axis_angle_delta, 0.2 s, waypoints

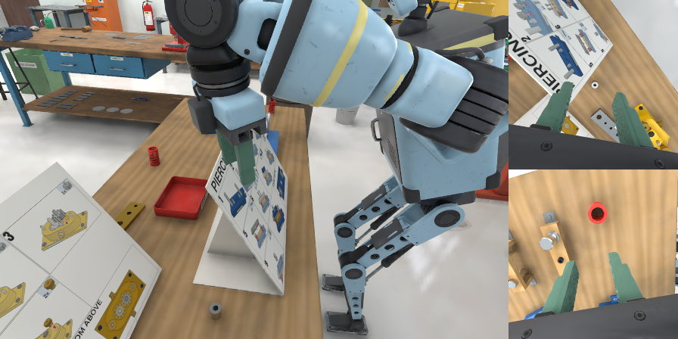R 495 -386 1012, 1 0 -100, -100 -1 -1, 37. L 475 547 1153, -14 -11 -98, -60 80 0, 48. Base. Camera 416 888 1380, 8 -82 -56, -99 -13 5

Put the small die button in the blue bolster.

right position: 0.0 0.0 0.0
left position: 1.2 2.7 -1.1; rotation: -0.02 0.03 1.00 18.5
base: 0.0 0.0 0.0
